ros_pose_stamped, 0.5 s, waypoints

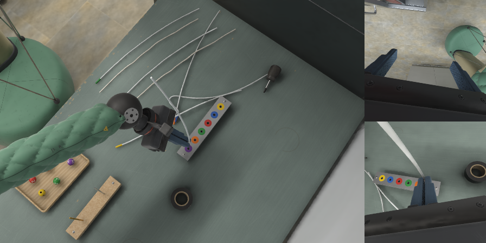R 885 259 97, 65 37 -67, 49 -87 0, 2. L 153 641 321, 0 0 -100, 0 -100 0, 110. Camera 1042 65 1135, -19 21 -96, 71 71 2
right_pose: {position: {x: 0.8852, y: 0.2589, z: 0.0969}, orientation: {x: -0.884, y: -0.233, z: -0.393, w: 0.104}}
right_gripper: {position: 0.0024}
left_pose: {position: {x: 0.1532, y: 0.6413, z: 0.3208}, orientation: {x: 1.000, y: 0.000, z: -0.001, w: 0.001}}
left_gripper: {position: 0.1100}

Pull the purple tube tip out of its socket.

right_pose: {position: {x: 0.8853, y: 0.2589, z: 0.0969}, orientation: {x: -0.883, y: -0.232, z: -0.393, w: 0.105}}
right_gripper: {position: 0.0004}
left_pose: {position: {x: 0.1532, y: 0.6414, z: 0.3208}, orientation: {x: 1.000, y: 0.000, z: -0.001, w: 0.001}}
